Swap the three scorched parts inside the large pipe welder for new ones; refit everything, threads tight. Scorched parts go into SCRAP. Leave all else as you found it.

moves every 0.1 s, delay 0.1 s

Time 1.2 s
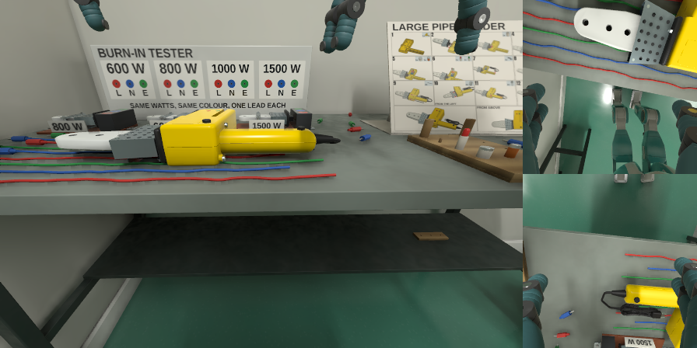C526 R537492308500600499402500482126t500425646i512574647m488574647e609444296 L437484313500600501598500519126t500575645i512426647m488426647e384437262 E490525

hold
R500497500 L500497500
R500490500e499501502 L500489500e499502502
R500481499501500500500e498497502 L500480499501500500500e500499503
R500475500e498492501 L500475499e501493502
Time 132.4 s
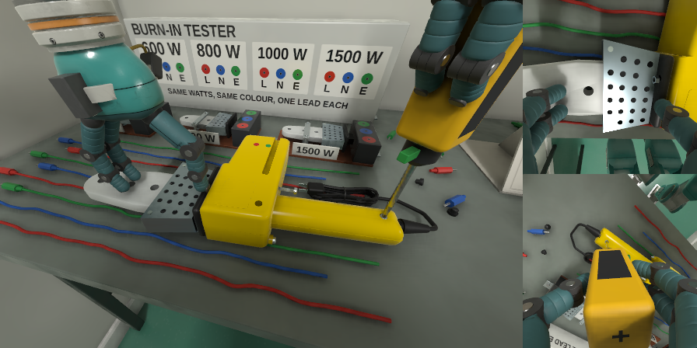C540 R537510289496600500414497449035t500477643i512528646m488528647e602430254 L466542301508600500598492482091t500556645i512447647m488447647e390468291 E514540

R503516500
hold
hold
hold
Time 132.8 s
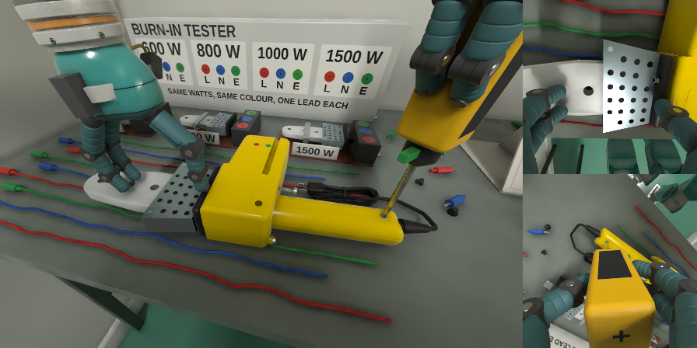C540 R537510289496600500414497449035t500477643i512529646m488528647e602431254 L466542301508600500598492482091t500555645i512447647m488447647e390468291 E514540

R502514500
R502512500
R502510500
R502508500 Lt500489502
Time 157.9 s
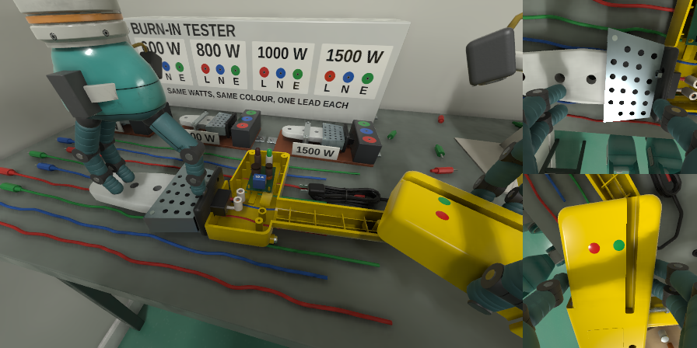C540 R550537268499600501559500580079t500450645i512546646m488546647e615448246 L466542299503600500599497485090t500554646i512447647m488447647e392468292 E514540

R524506481500484499500
R517510487500489499500
R510515492499494500500
R505520496499498500500e501509501 Lt500503500
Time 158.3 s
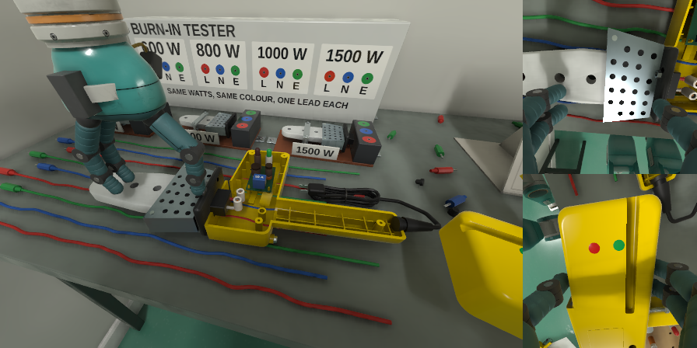C540 R558541261499600500544500590079t500450645i512546646m488546647e621450238 L466542299503600500599497485090t500554646i512447647m488447647e392468293 E514540

R502521500e498511506
R500520501e498512507
R500515500
hold
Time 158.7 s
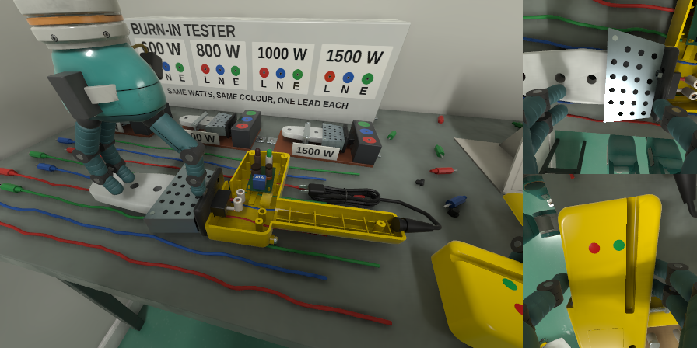C540 R559550261499600500544500590079t500450645i512546646m488546647e621455240 L466542299503600500599497485090t500554646i512447647m488447647e392468292 E514540

R501501501
hold
Lt500502500
hold
R500500500
R500505500
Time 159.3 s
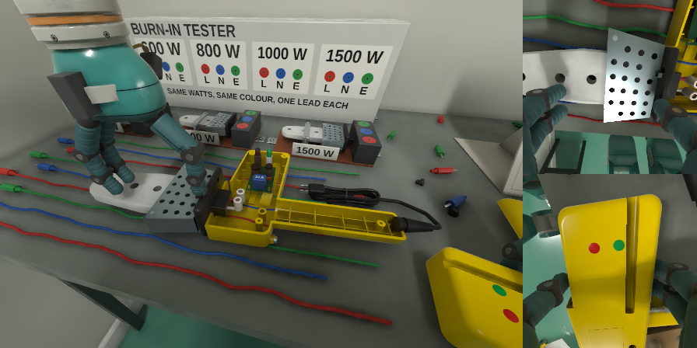C540 R559550261499600500544500590079t500450645i512546646m488546647e621455240 L466542299503600500599497485090t500554645i512447647m488447647e392468292 E514540

R499510500501499499500
R499511501
R500509501
R501507500
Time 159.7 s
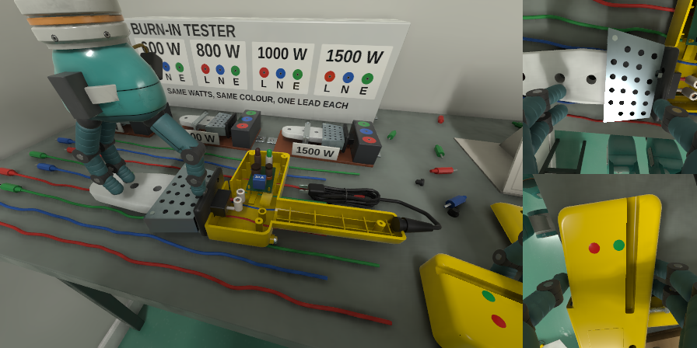C540 R558555261500600501543499590079t500450645i512546646m488546647e620458242 L466542299503600500599497485090t500554645i512447647m488447647e392468292 E514540

R500505500
hold
hold
Rt500537493i500468495m500469494
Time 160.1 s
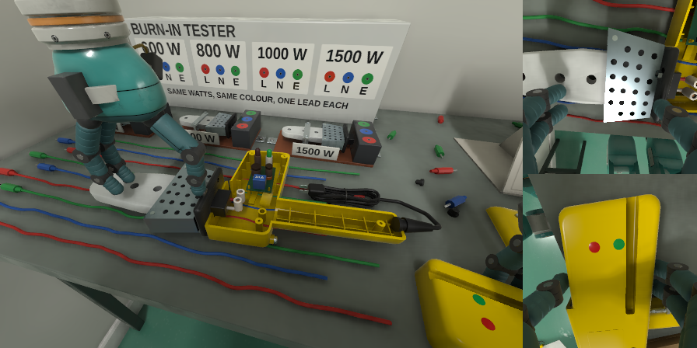C540 R558556261500600501543499590079t500450645i512546646m488546647e620459242 L466542299503600500599497485090t500554645i512447647m488447647e392468292 E514540

Rt500513500i500489500m500489500
R500502500t500499500i500501500m500501500
Rt500498500i500502500m500502500
Rt500497500i500503500m500503500
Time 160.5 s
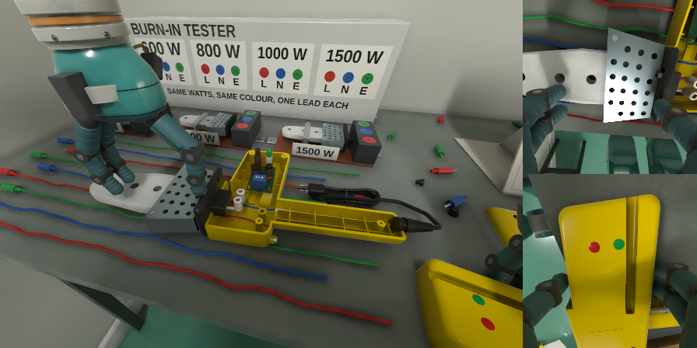C540 R558556261500600501543499590083t500448645i512548647m488548647e620459242 L466542299503600500599497485090t500554645i512447647m488447647e392468292 E514540

Rt500497500i500504500m500504500
Rt500493500i500508500m500508500
Rt500496500i500506500
Rm500504500
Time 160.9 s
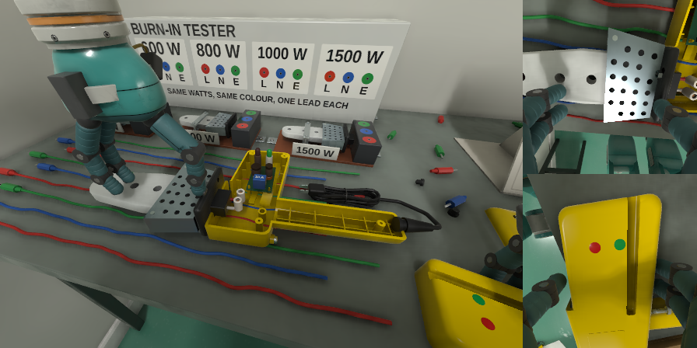C540 R558556261500600501543499590094t500443645i512554647m488553647e620459242 L466542299503600500599497485090t500554645i512447647m488447647e392468292 E514540

hold
hold
Lt500502501
hold
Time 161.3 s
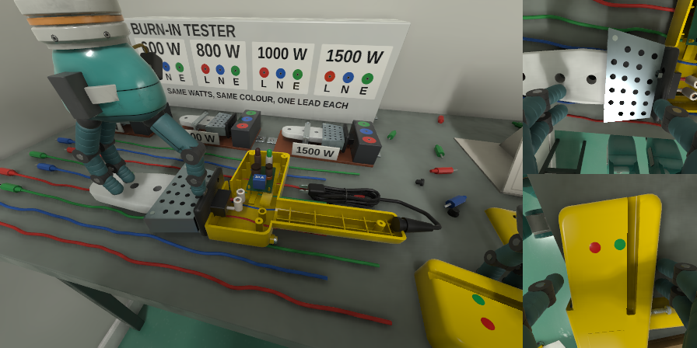C540 R558556261500600501543499590096t500443645i512556647m488556647e620459242 L466542299503600500599497485090t500554645i512447647m488447647e392468292 E514540

hold
hold
hold
R501501501
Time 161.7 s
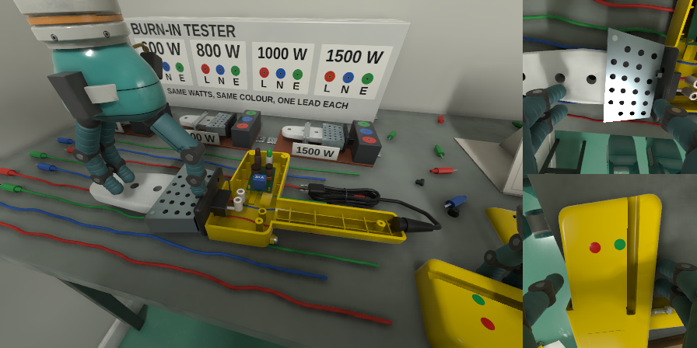C540 R559556261500600501543499590096t500443645i512556647m488556647e620459242 L466542299503600500599497485090t500554646i512447647m488447647e392468292 E514540

hold
R500501500
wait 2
R500489500
R500479501t500503501i500497500m500497500
R500476503500502500500t500508501i500496500 Lt500503500
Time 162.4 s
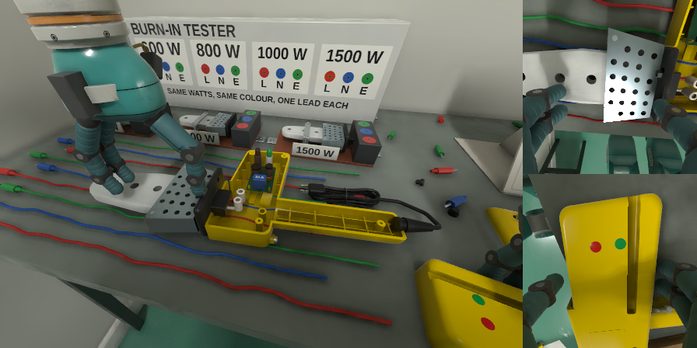C540 R558553261500600501543499590096t500443645i512556647m488556647e620456241 L466542299503600500599497485090t500554646i512447647m488447647e392468292 E514540

R501479506499504500500t500503500i500497500
R503483509499510500500t500507500i500496500m500496500e500486497
R504487511500515501500t500513500i500491501m500490501e499489497 Lt500502500
R503490513500518501500t500498500i500501500m500501500
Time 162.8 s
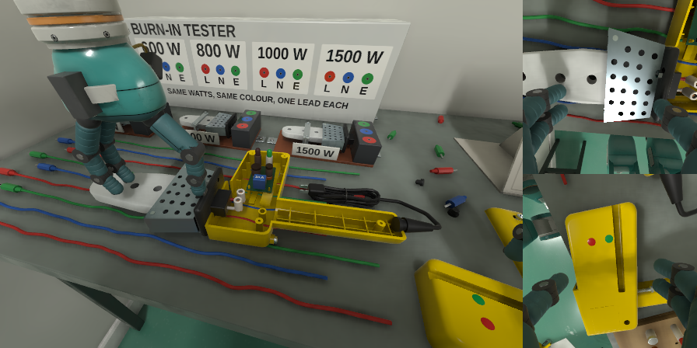C540 R559544264500600501553499585086t500449646i512552647m488552647e621451239 L466542299503600500599497485090t500554646i512447647m488447647e392468292 E514540

R503492514500518500500i500503500m500503500
R503494513500518500500
R503495511499518501500
R503497508499518501500
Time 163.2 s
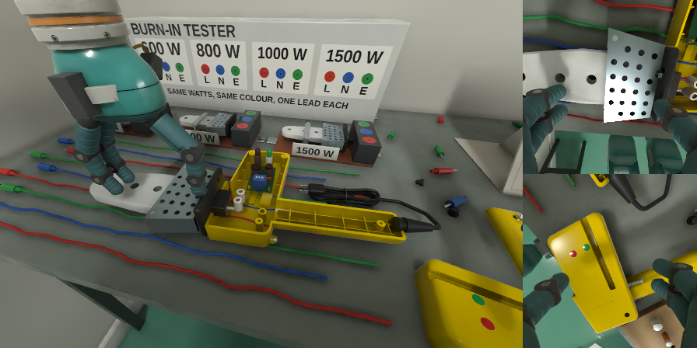C540 R560541270500600501577500564089t500447646i512553647m488553647e621450239 L466542299503600500599497485090t500554645i512447647m488447647e392468292 E514540

R503499506500518500500
R502500505500518500500
R502501505500518500500
R501501504500518500500
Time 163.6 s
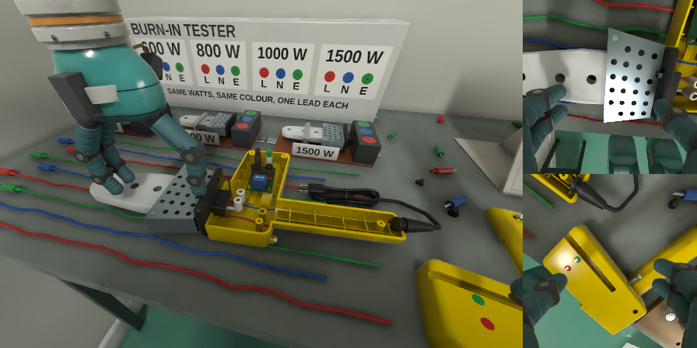C540 R561540272500600501591500541090t500446646i512553647m488553647e621450239 L466542299503600500599497485090t500554645i512447647m488447647e392468292 E514540

R500500504500518501500e498498502
R500500505500518501500
R500500505500518500500
R499501503499518500500
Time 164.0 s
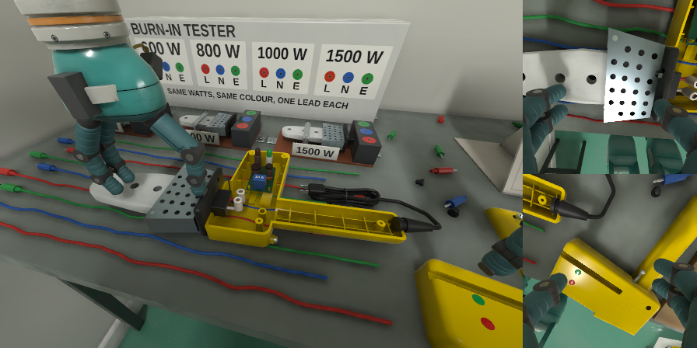C540 R561540274500600501599500514090t500446646i512553647m488553647e620450240 L466542299503600500599497485090t500554645i512447647m488447647e392468292 E514540

R498501504499518500500
R497500505500518500500 L499508499
R497500507500518501500 L499511498
R496500509500518501500 L498513498
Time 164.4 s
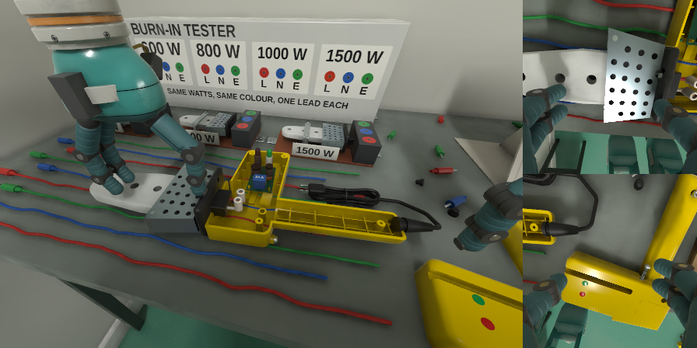C540 R560540275500600500599500489090t500446646i512553647m488553647e619451242 L466542299503600500599497485091t500555645i512447647m488447647e392468292 E514540

R494501511500518500500 L498515497t500501501
R494500512500518500500 L497516497
R494500512500517500500e493499510 L497518496
R495500509500513500500
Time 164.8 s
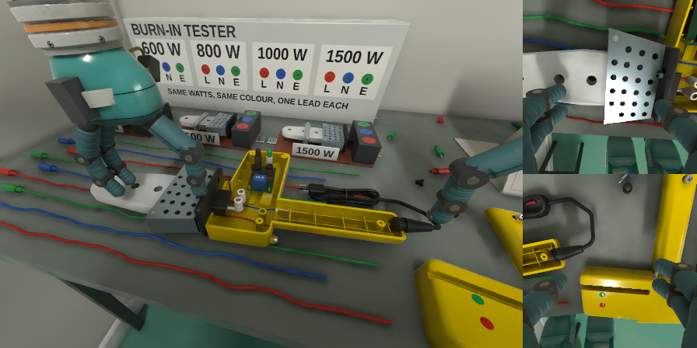C540 R559541278500600500592500462090t500446646i512553647m488553647e618452244 L467543298506600500599494485092t500556645i512447647m488447647e392469290 E514540

R501500501500499500500 L500500501500500500500t500499502
L501500501
hold
Lt500499500
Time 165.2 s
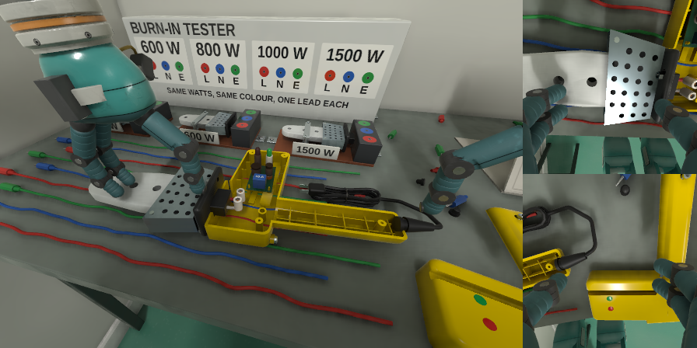C540 R558540280500600500592500460090t500446646i512553647m488553647e617451245 L466542299509600500598491485090t500555646i512447647m488447647e389468290 E514540

hold
hold
R499504500500501500500 L500500500
R498508500499503500500 L500497500500500502500
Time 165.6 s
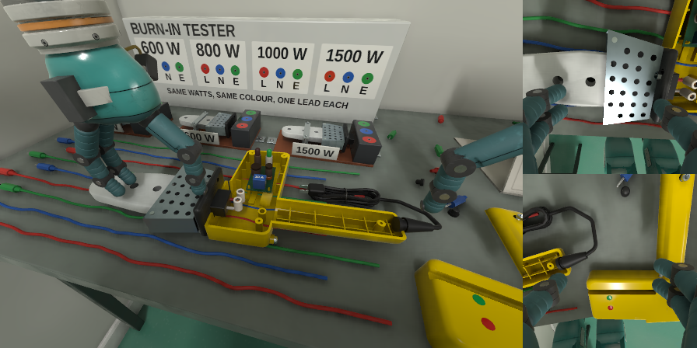C540 R558540280500600501592500460090t500446646i512553647m488553647e616452246 L466542299507600500599493485090t500555646i512447647m488447647e390468291 E514540

R497510500499504500500 L502496502500501504500
R497509501500504500500 L505497504499501505500
R498509501500504500500 L505500504499501505500
R498509500500504500500 L503502503500501504500
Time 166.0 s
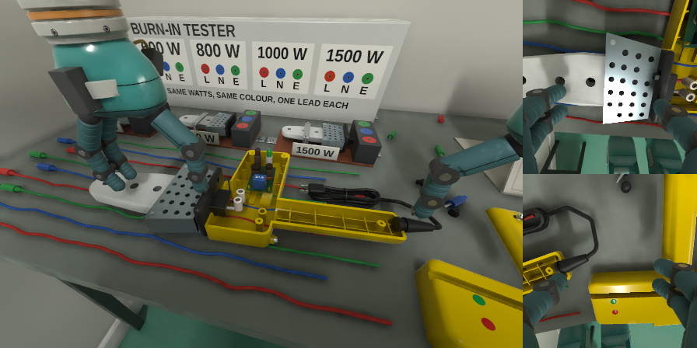C540 R556544281500600500589500455090t500446646i512553647m488553647e615454248 L467541300502600500599498484090t500554646i512447647m488447647e394468294 E514540

R498507500500503500500 L501505500
L499507499500500501500
L497510499
L496513498t500500499
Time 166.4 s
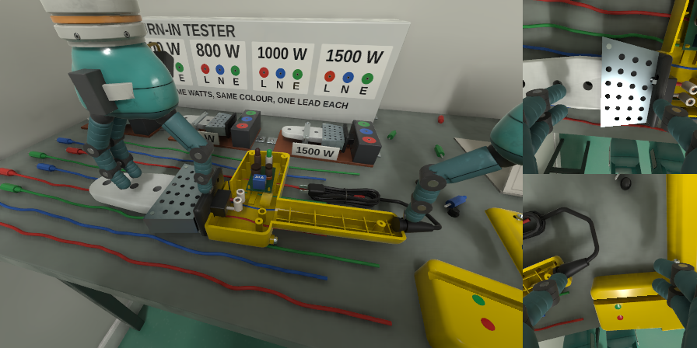C540 R556546281500600500587500452090t500446646i512553647m488553647e615456248 L468542300500600500599500483090t500555645i512447647m488447647e395469294 E514540

L495515497
L495517497
L495517496t500498502
hold
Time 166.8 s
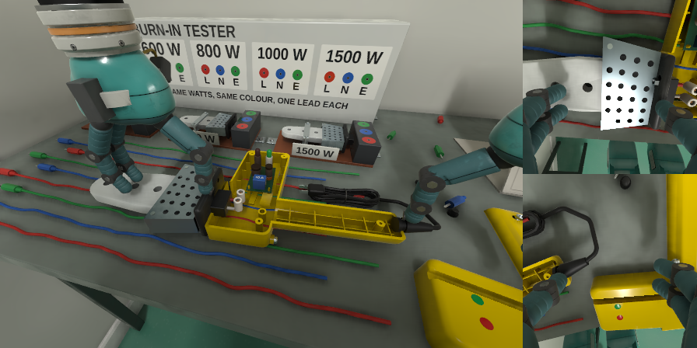C540 R557547279500600500587500451090t500446646i512553647m488553647e616456247 L469544299503600501599497483092t500556643i512447647m488447647e394470292 E514540

hold
Lt500496504
hold
Lt500496504
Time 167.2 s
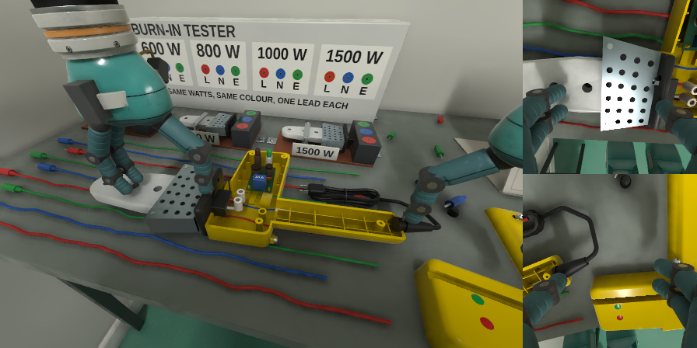C540 R556547281500600500588500452090t500446646i512553647m488553647e615456249 L467543301505600501599495484092t500556644i512447647m488447647e392469292 E514540

Lt500495503
R500500501 L500501501500500500500t500496503i500499500m500499500
L500501501
R500499501
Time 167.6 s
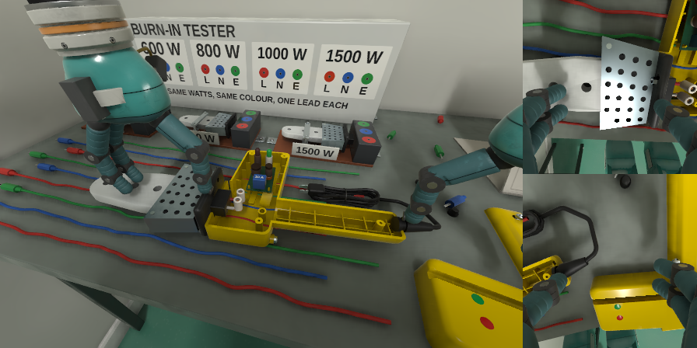C540 R556547281500600500588500452090t500446646i512553647m488553647e615456249 L467543301509600500598491484090t500554647i512447647m488447647e390469291 E514540

hold
Lt500499500
L499503500
L499502500t500499499
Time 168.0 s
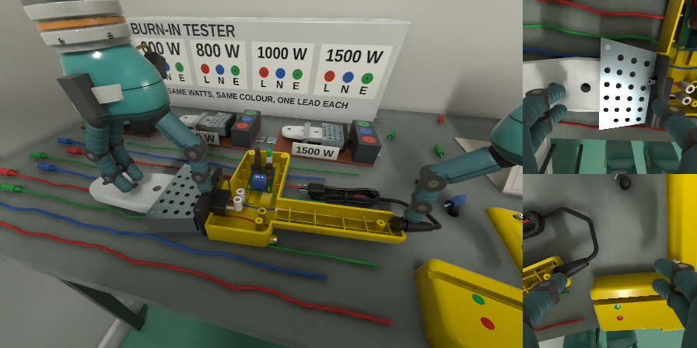C540 R556546281500600500587500452090t500446646i512553647m488553647e615456248 L467542301507600501598493483090t500554647i512447647m488447647e391469292 E514540

L499503500t500499499
L499505499500500503500t500495499i500503500m500504500
R500502500 L498507498500500504500t500489499i500508500m500509500
R501506500 L497509498499500504500t500500499i500500499m500500499
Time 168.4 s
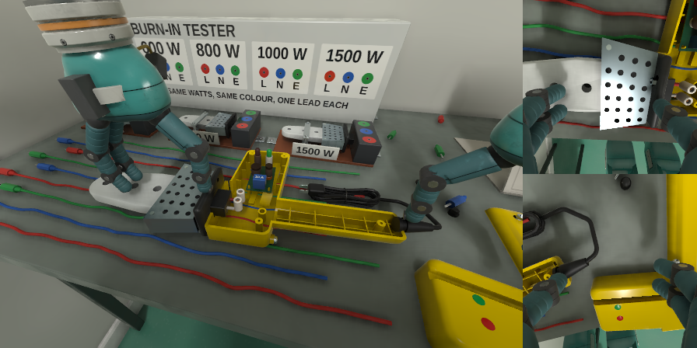C540 R556546281500600500587500452090t500446646i512553647m488553647e615456248 L468543300505600501598495483087t500553645i512449647m488450647e392469292 E514540

R502509499 L496512498499500505500t500501500m500497500
R501510498 L495514497499500506500
R502511498499500500500 L495515497499500506500i500498500
R503513497
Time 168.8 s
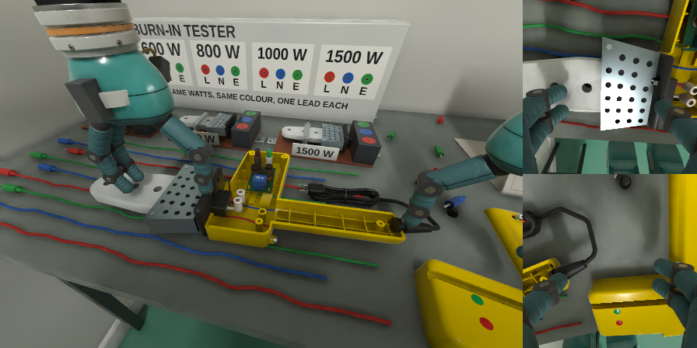C540 R558549279499600501587501451090t500446645i512553647m488553647e617458246 L469544299504600501599497483091t500556644i512448646m488447647e395470292 E514540

R503514497 Lt500498502
R502513498t500500501 Lt500497503
Lt500496503
R501511498t500501502
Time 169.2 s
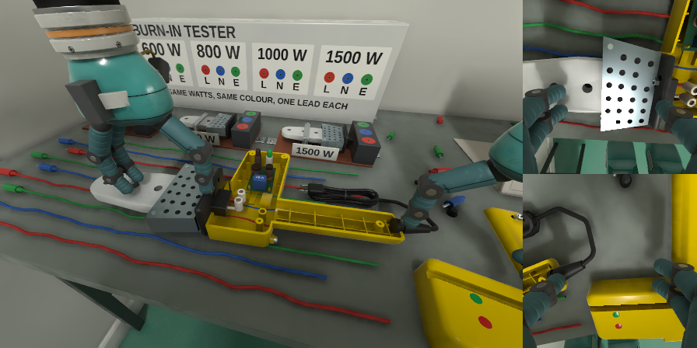C540 R558550279496600503587505451091t500445644i512553647m488553647e618459245 L469544300505600501599495483092t500556644i512447647m488447647e394470292 E514540

R500511497 Lt500495503
hold
R500511496t500502502 Lt500495503
R501511496 L496515497
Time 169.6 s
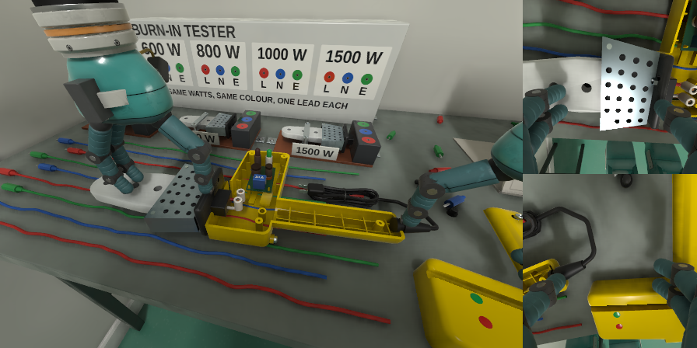C540 R558550279496600504587505451091t500445645i512553647m488553647e619458244 L469543300505600501598495483091t500555645i512447647m488447647e394470292 E514540

R502511496 Lt500495503
hold
R502511497t500504503
R502511498
hold
R501512499t500505502 Lt500495502
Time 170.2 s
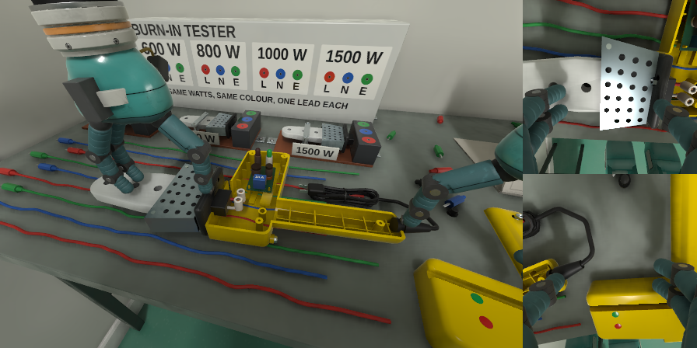C540 R557549281496600503587506451092t500444646i512553647m488553647e617458246 L467543301506600501599495484091t500555646i512447647m488447647e392470293 E514540

R500512499t500506502
Rt500506501 Lt500494502
R501512497
hold
hold
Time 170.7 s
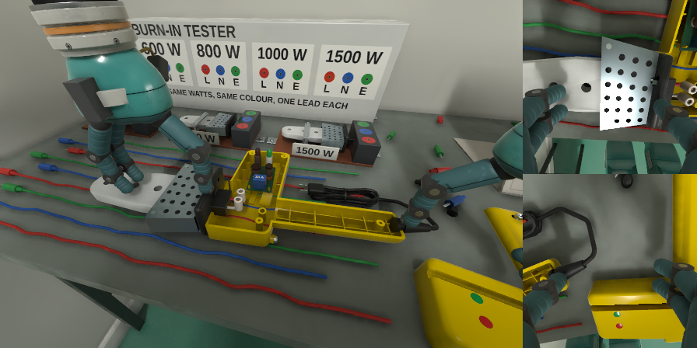C540 R557549281496600504587506452091t500445646i512553647m488553647e617458246 L467543301506600501599495484091t500555646i512447647m488447647e392470293 E514540

R501508498t500505501
R500503499
R499496500 Lt500494502
R499490501
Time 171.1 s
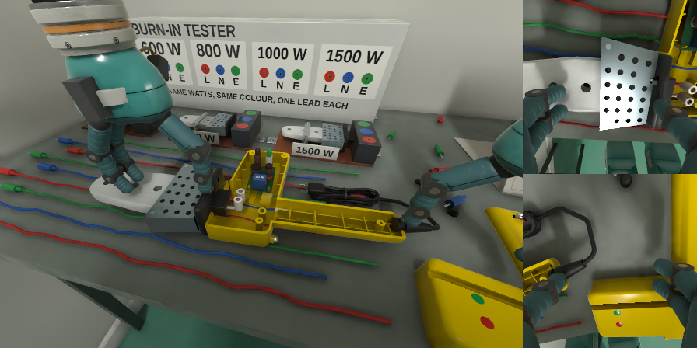C540 R556547281498600501587502451088t500448647i512553647m488553647e616457247 L468543301505600501598495484090t500554646i512447647m488447647e392469293 E514540

R500484501t500504500
R500483501t500499499
R500490501t500497499
Rt500496499
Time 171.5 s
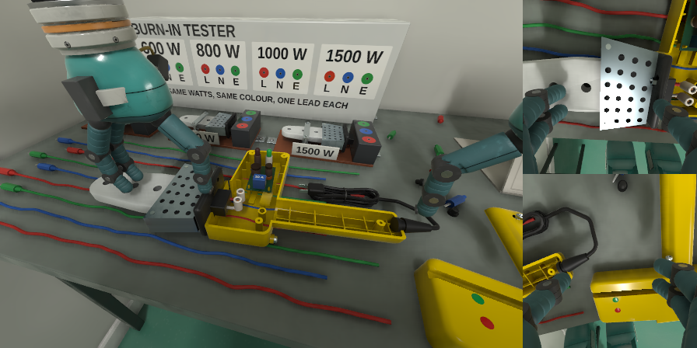C540 R556541281500600500588500452088t500448646i512553647m488553647e616454247 L467543301505600501599495483090t500554646i512447647m488447647e392469293 E514540

hold
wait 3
R499503500
R499504500 Lt500494501
R500503500
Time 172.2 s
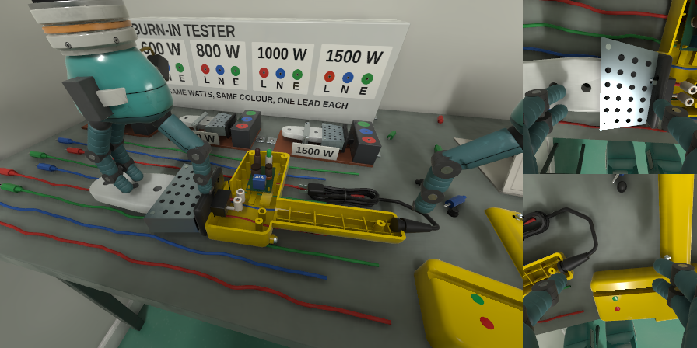C540 R556542280500600500588500452090t500446645i512553647m488553647e616454247 L467543301505600501599495483090t500554646i512447647m488447647e392469293 E514540

hold
hold
R501507501 L494516497
R502512502 L494517496
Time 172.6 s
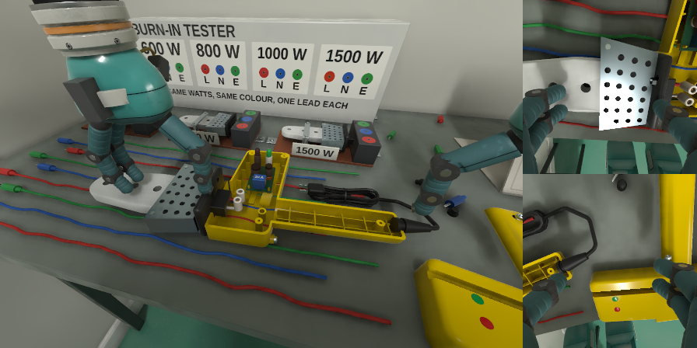C540 R557543280500600500588500452090t500446645i512553647m488553647e616455247 L467543301505600501599495483090t500554645i512447647m488447647e392470293 E514540

R502514502e499504502 Lt500494502
R502513502500499500500
R501511500
R501510498500500500500
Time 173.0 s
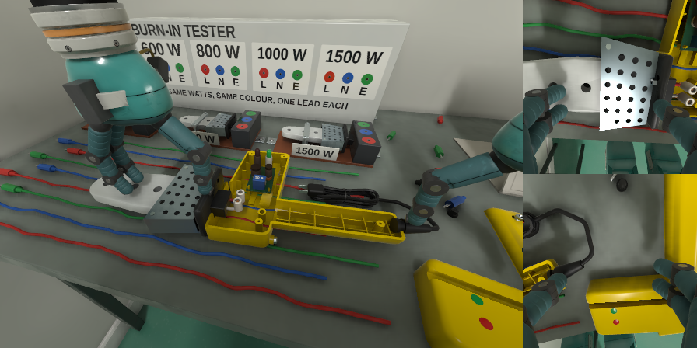C540 R559548279500600500588501452090t500446645i512553647m488553647e617457246 L469544299505600501598495483090t500554645i512447647m488447647e394470291 E514540

R502511498 L495517497t500494503
R502514497
R503516496
R503518496
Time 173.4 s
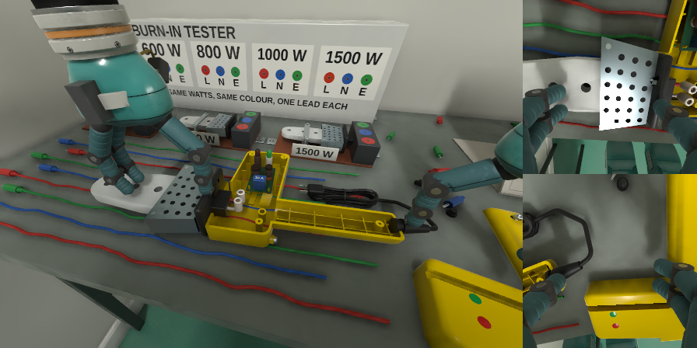C540 R560550279496600503588505452092t500444644i512553647m488553647e619458244 L469544300506600501598495483090t500554646i512447647m488447647e394470291 E514540

R502518497t500503502
R501517499 Lt500493502
R500500502499500499500t500505503i500499500m500499500 L500501502500500500500
R500500502t500506503
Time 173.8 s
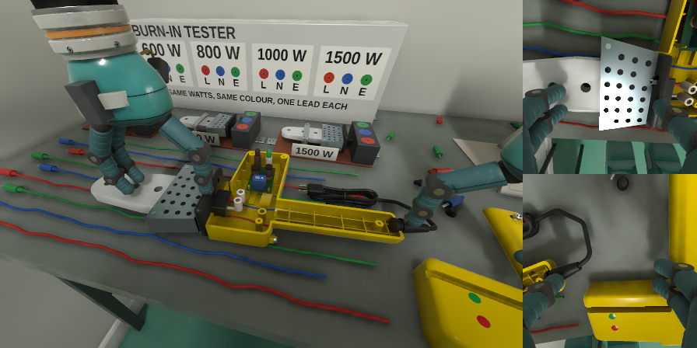C540 R560550279492600505587510452091t500445646i512553647m488553647e621459241 L469544300510600500598491484089t500553647i512447647m488447647e392470291 E514540

hold
Lt500496501
Lt500497500
R501500500i500501500m500501500
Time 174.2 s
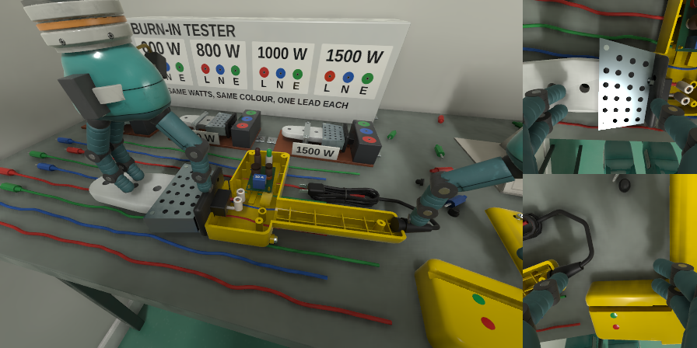C540 R558549281494600505588507453088t500447646i512552647m488552647e619457244 L468542301507600501598493484088t500552647i512447647m488447647e391469292 E514540

R501493500t500502500
R500487500t500500499 Lt500498500
R499485500t500498499 Lt500498499
R499488500t500497499
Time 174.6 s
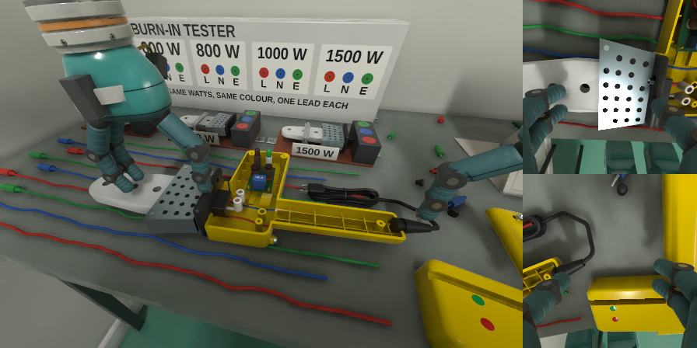C540 R558543281495600504588506452088t500448646i512553647m488553647e619454243 L468543301507600501598494483089t500553646i512447647m488447647e392469292 E514540

R500495500 Lt500498499
L499503501t500498500
Lt500498500
Lt500498500
hold
Lt500499500
R500502499
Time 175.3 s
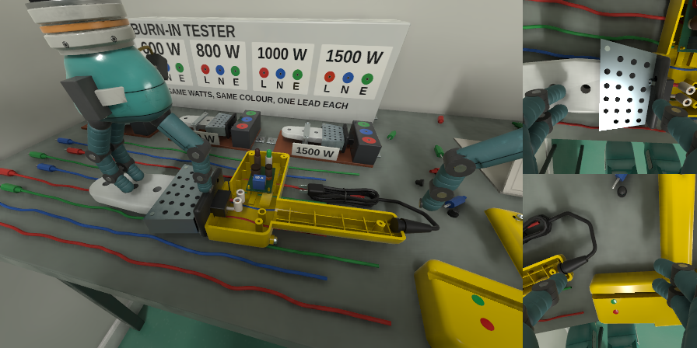C540 R560542279496600504587506452090t500446646i512553647m488553647e620454241 L469543299506600501598494483090t500554645i512447647m488447647e393470291 E514540

hold
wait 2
R498502501499499497500 L498499500500500502500
R496502502498497494500 L496495501500500503500
R495502503497495490500 L490493502500500507500
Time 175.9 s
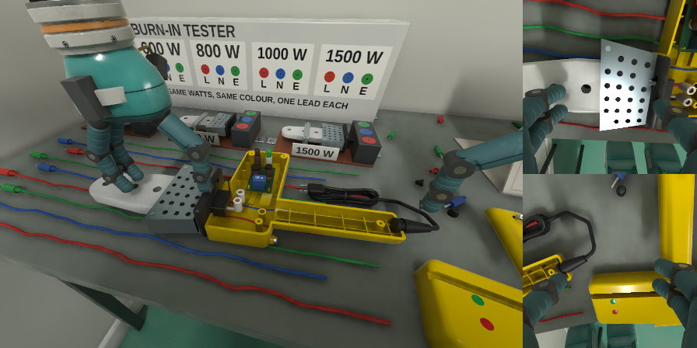C540 R559542279499600503588503453090t500446646i512553647m488553647e618454244 L469542300505600501598496483090t500554645i512447647m488447647e394469291 E514540

R494502504496495489500 L485494501500500510500t500501500
R494502503496496491500e481497521 L484496501500500512500
R496501502498498495500 L485498501500500511500
R499501500499499497500 L491502501501500507500
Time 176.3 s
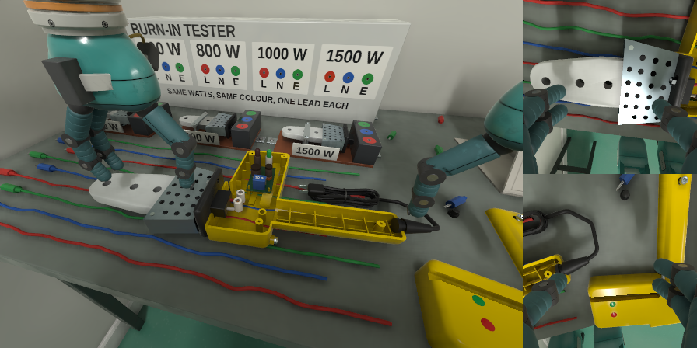C540 R556542282512599498591488460090t500446646i512553647m488553647e609453254 L460539302490599502598510484090t500554645i512447647m488447647e394466293 E514540

L496508499
L499507500
L500503500
L500501500
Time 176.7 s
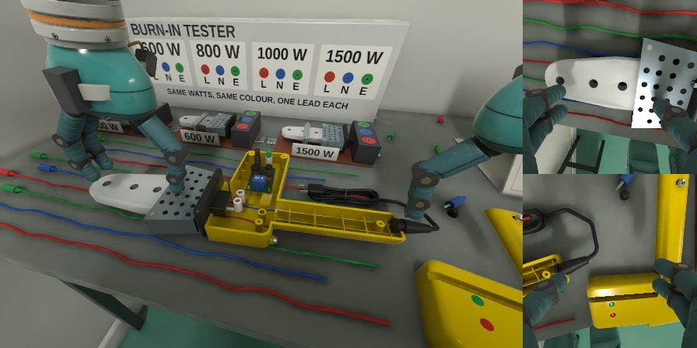C540 R557543280514599498591486460090t500446646i512553647m488553647e610453253 L460542300486599502598514483090t500554645i512447647m488447647e396468293 E514540

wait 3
R500500500
hold
hold
R500500500
hold
hold
R500503500 L501501499
R499505501 L501502499
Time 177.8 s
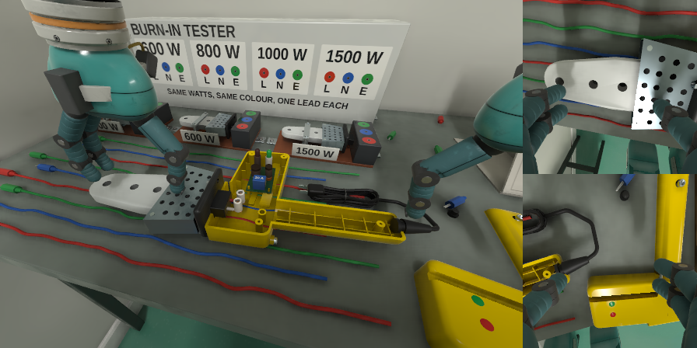C540 R557543280514599498591486460090t500446646i512553647m488553647e610453253 L460542300486599502598514483090t500554645i512447647m488447647e396468293 E514540

R499506501
R499506501
R499506500 L500502500
R499505499 L500504500
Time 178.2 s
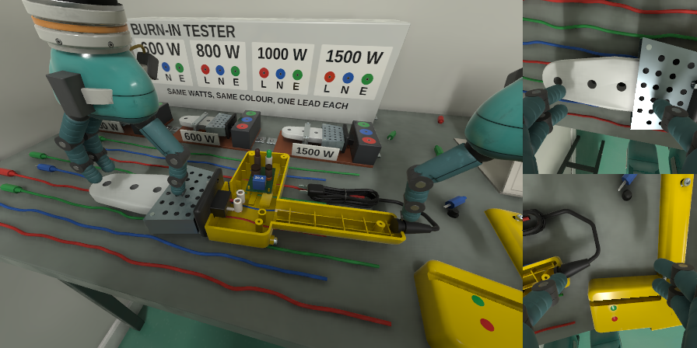C540 R557546281514599498591486460090t500446646i512553647m488553647e610455253 L460542300486599502598514483090t500554645i512447647m488447647e397468293 E514540

R500505499 L500504499
R501505499 L499504499
R502506498 L498505499
R502508498499500500500 L498507499
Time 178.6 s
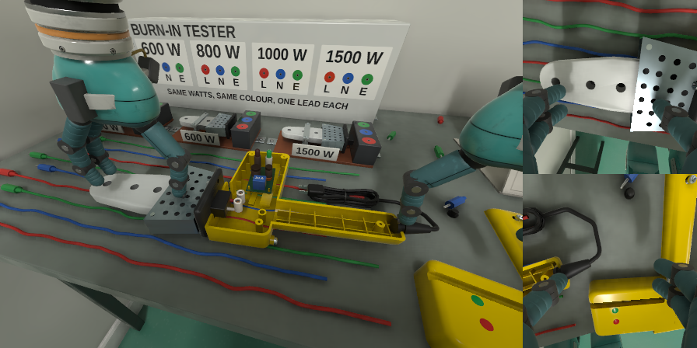C540 R557547281513599499591488460090t500446645i512553647m488553647e610456253 L460543300487599503598514484090t500554645i512447647m488447647e396469292 E514540

R502509497 L497509498
R503511497 L497510498
R503512496 L496511497
R503513496 L496513497t500501501
